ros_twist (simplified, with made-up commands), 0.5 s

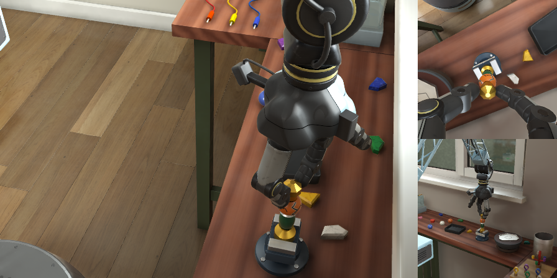R 700 -1 160, 0 1 -100, 52 86 1, 24, tips 0 -25 176, 30 125 157, 0 22 178, -30 123 159. Camera 695 -502 688, -16 72 -68, 98 22 0

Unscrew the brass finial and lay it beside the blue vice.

twist: {linear: {x: 0.000, y: 0.000, z: 0.001}, angular: {x: -0.01, y: 0.00, z: 1.59}}
gripper: {position: 0.005}
thumb: {thumb_x: 0.000, thumb_y: 0.015, thumb_z: -0.009}
index: {index_x: 0.000, index_y: -0.021, index_z: 0.016}
middle: {middle_x: 0.000, middle_y: -0.028, middle_z: -0.012}
ring: {ring_x: 0.000, ring_y: -0.025, ring_z: 0.021}
